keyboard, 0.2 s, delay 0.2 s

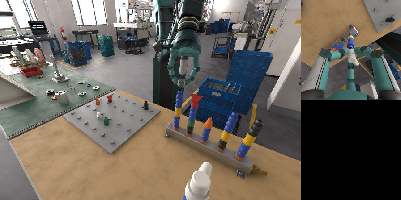R 107 190 432, 0 100 0, 23 0 97, 18, tips 0 -15 151, 16 9 152, -16 9 151. Base. Camera 438, 0 52 85, 100 1 0

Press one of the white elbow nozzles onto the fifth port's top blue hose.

> d1 f9 x15
